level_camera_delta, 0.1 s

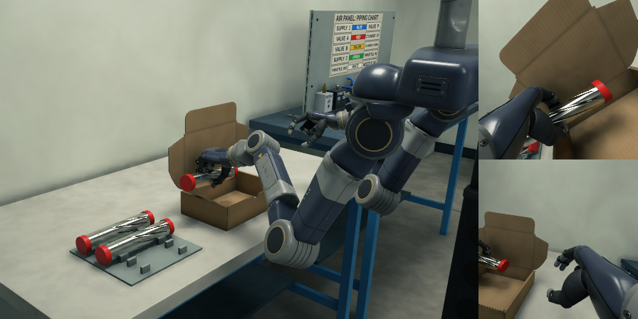R 202 422 1533, -67 73 -14, -63 -46 63, 46, tips 15 16 124, 23 77 125, 6 77 125, -10 40 66, -22 39 59. L -69 499 1342, -34 91 26, 71 42 -56, 28, tips 15 -25 124, 23 -69 125, 6 -68 125, -10 -43 56, -22 -42 51. Base. Camera 610, 1 31 95, 100 -4 0

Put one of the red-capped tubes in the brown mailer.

R500500500500500500501t500500500i500501500m500500500r500500500l500500499 L523498545504500505485t503470489i499515496m499514495r500501501l500500500 B500500500
